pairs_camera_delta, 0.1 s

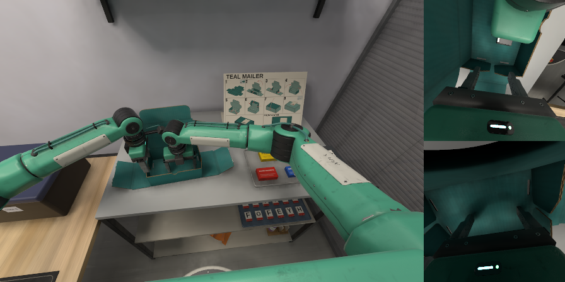R -131 115 740, 0 69 72, 98 -14 14, 100. L -262 85 677, 0 70 72, 20 70 -69, 66. Base. Head -6 46. Camera 625, 0 -70 -72

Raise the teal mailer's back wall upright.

R: position x=+2 y=+13 z=+13 rotation rx=-0.6 ry=-0.7 rz=+0.8 | L: position x=-1 y=+4 z=+8 rotation rx=+0.0 ry=+0.0 rz=+0.0 grip=-16 | base forward=+0 left=+0 turn_left=+0.0 | head pan=+0.1 tilt=+0.0
